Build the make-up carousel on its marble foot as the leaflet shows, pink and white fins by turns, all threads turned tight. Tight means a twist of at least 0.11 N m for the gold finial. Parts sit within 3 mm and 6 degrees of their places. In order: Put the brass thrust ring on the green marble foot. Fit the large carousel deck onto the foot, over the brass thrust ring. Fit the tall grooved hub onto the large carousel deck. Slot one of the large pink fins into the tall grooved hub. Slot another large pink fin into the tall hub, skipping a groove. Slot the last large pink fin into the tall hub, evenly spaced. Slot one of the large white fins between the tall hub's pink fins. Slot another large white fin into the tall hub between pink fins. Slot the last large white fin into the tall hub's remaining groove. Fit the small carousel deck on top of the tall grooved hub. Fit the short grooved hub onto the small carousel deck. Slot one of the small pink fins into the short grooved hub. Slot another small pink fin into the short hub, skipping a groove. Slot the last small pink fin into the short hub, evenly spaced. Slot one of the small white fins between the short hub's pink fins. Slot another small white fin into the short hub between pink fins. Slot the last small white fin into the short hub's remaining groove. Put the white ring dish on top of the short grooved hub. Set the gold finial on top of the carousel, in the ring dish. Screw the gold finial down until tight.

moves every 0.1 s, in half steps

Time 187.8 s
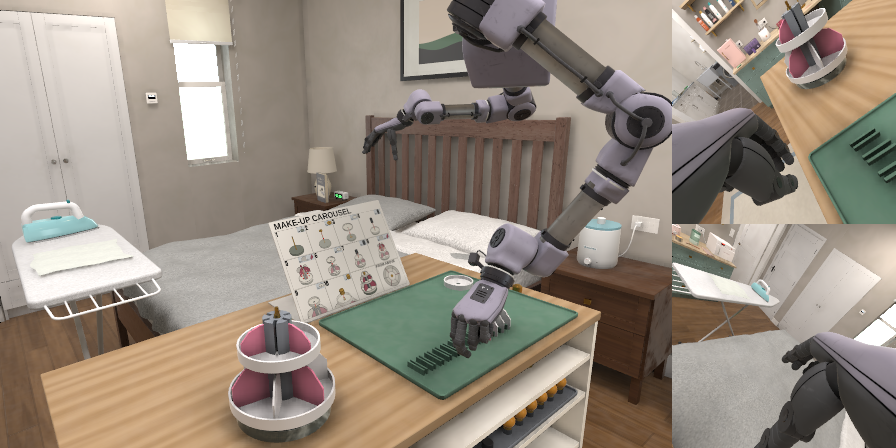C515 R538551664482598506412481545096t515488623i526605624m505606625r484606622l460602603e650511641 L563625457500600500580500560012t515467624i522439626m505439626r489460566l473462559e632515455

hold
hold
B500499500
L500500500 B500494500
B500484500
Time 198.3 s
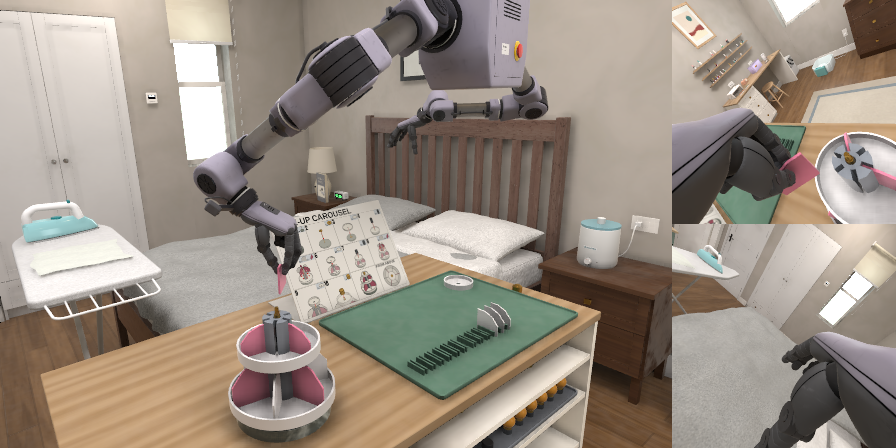C515 R564551705484598510427481565096t515488623i526605624m505606625r484606622l460602603e667511654 L469583466508600499401508509000t514461624i521447626m505447625r488457556l472460551e504492449

L496526467497492497500
L497524475497494499500
L497524484
L499524494498498501500
L500516500498500501500
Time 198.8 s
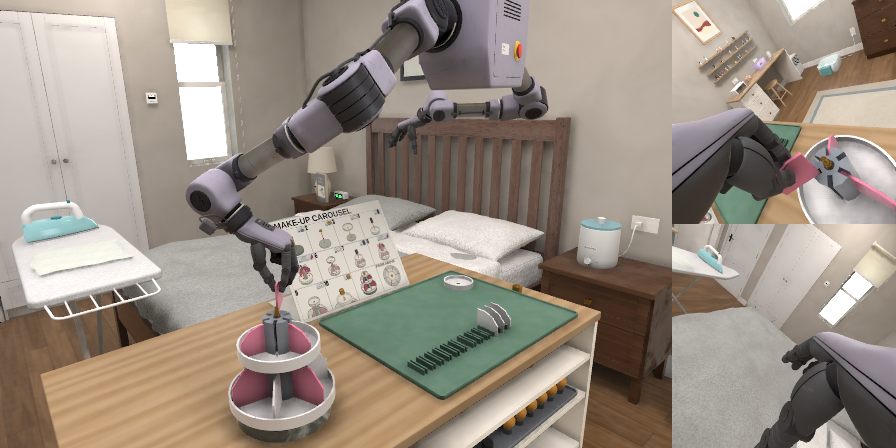C515 R564551704484598510427481565096t515488623i526605624m505606625r484606622l460602603e666511654 L469589460509600498401509504000t514461624i521447626m505447625r488457556l472460551e507503453

hold
hold
hold
hold
hold
L501498502
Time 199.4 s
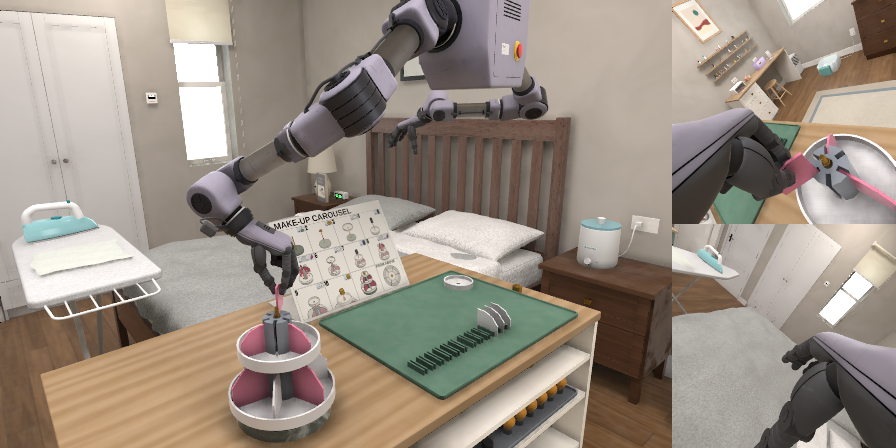C515 R564551704484598510427481565096t515488623i526605624m505606625r484606622l460602603e666511654 L469590460509600497400509504000t514461624i521447626m505447625r488457556l472460551e507504453

hold
L501500502
hold
hold
hold
L499518498
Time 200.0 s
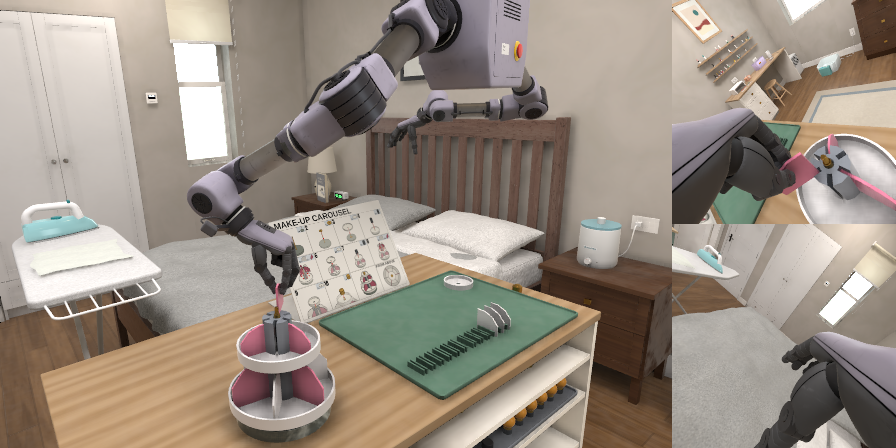C515 R564551704484598510427481565096t515488623i526605624m505606625r484606622l460602603e666511654 L469590460509600497400509504000t514461624i521447626m505447625r488457556l472460551e507503453

L500538496502498499500t503484495m500508496
L501556497
L500558496503498501500
L501548497
L501532497
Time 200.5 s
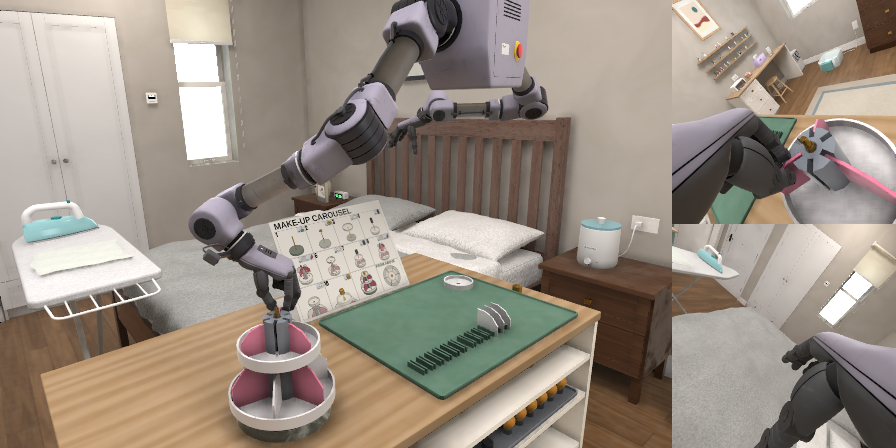C515 R564551704484598510427481565096t515488623i526605624m505606625r484606622l460602603e666511654 L469603459509600500400509503000t515461624i521447626m505447625r488457556l472460551e509517463

L500516500
hold
hold
hold
L500502500t502488496i499508497m500505498
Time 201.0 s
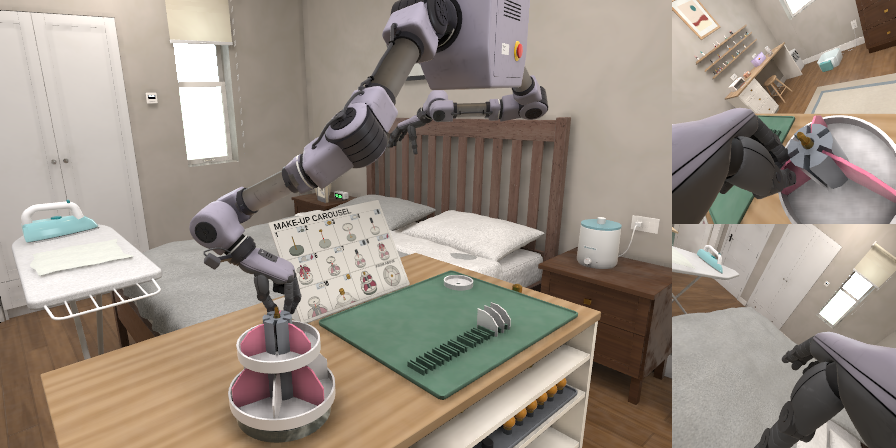C515 R564551704484598510427481565096t515488623i526605624m505606625r484606622l460602603e666511654 L469604459509600499400509503000t515461625i521447626m505447625r488457556l472460551e509519465

L500504500t501496499i500503499m500502499
L500504500t500501500i500499500m500500499
Lm500499500
Lt500501500i500499500
L500498500i500499500m500499500
L500480500t500503500i500497500m500497500
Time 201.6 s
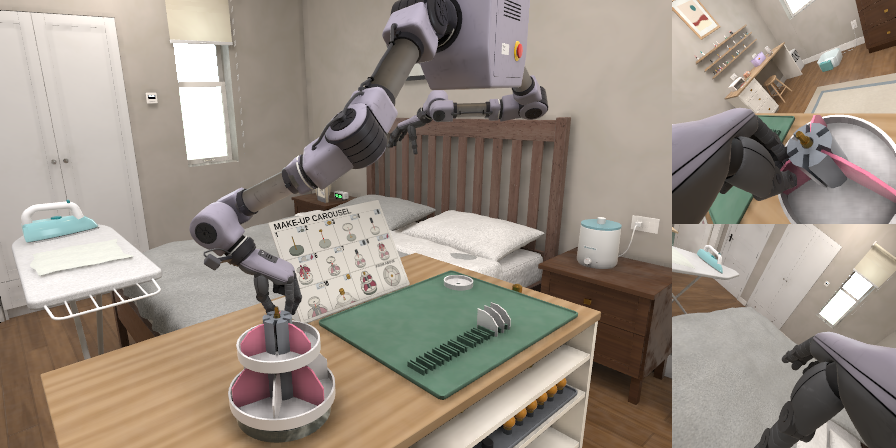C515 R564551705484598510427481565096t515488623i526605624m505606625r484606622l460602603e666511654 L469604460509600499400509503004t515464625i521445626m505445625r488457556l472460551e509519465

L501462502t500506500i501494500m500495500r500501503l500501502
L506464513500494500500t500504500m500495500r500501505l500501504
L515478528500486500500t500501500r500501505l500501504
L526496547500466500500r500501505l500501504
L529508555500444500500r500501505l500501504
